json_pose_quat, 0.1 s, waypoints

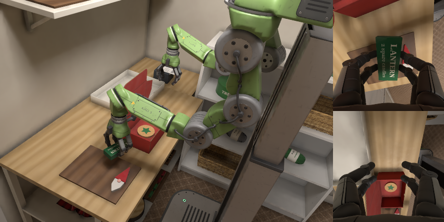R 427 -292 202, 0 0 -100, -100 2 0, 59, tips 18 -38 147, 18 38 146, -18 38 146, -18 -38 146. L 431 200 106, 1 1 -100, -94 34 -1, 45, tips 18 30 146, 18 -31 146, -18 -30 146, -18 30 146. Base. Camera 43 831 854, 25 -77 -59, -91 -39 13
{"right": {"position": [0.427, -0.292, 0.202], "rotation": [0.001, -0.699, 0.715, -0.001], "gripper": 0.059, "thumb": [0.018, -0.038, 0.147], "index": [0.018, 0.038, 0.146], "middle": [-0.018, 0.038, 0.146], "ring": [-0.018, -0.038, 0.146]}, "left": {"position": [0.431, 0.200, 0.106], "rotation": [0.006, -0.576, 0.817, 0.001], "gripper": 0.045, "thumb": [0.018, 0.030, 0.146], "index": [0.018, -0.031, 0.146], "middle": [-0.018, -0.030, 0.146], "ring": [-0.018, 0.030, 0.146]}, "base": [0.000, 0.000, 0.000]}

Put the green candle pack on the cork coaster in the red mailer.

{"right": {"position": [0.427, -0.292, 0.203], "rotation": [0.000, -0.696, 0.718, -0.002], "gripper": 0.060, "thumb": [0.018, -0.037, 0.147], "index": [0.018, 0.038, 0.147], "middle": [-0.018, 0.038, 0.147], "ring": [-0.018, -0.038, 0.147]}, "left": {"position": [0.423, 0.151, 0.123], "rotation": [0.001, -0.488, 0.873, 0.002], "gripper": 0.030, "thumb": [0.018, 0.023, 0.145], "index": [0.018, -0.019, 0.144], "middle": [-0.018, -0.019, 0.144], "ring": [-0.018, 0.019, 0.144]}}
